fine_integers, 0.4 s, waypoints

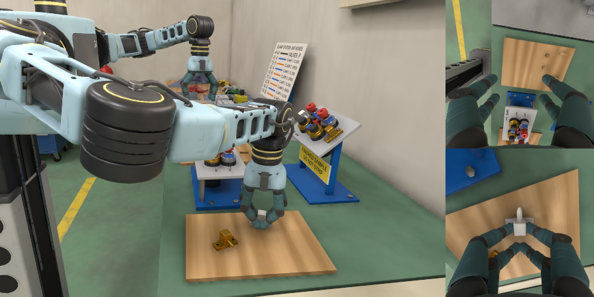R 486 -231 37, 0 0 -100, 94 -34 0, 12, tips 19 -14 130, 19 14 130, -19 6 130, -19 -5 130. L 396 266 206, -1 0 -100, 99 13 -1, 69, tips 19 43 131, 19 -43 131, -19 -43 131, -19 43 131. Base. Camera 308 -759 392, 16 93 -34, 99 -16 3
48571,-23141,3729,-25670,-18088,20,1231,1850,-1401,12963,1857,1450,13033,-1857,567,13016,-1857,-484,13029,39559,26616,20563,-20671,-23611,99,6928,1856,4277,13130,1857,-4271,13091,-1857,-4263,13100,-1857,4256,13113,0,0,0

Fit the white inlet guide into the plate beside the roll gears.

48596,-22916,5199,-25405,-18449,44,0,1850,236,12203,1857,-1305,11654,-1857,-1873,11462,-1857,2067,11365,39555,26615,20563,-20673,-23613,101,6923,1856,4307,13054,1857,-4303,13091,-1857,-4336,13085,-1857,4344,13097,-15,-8,-1
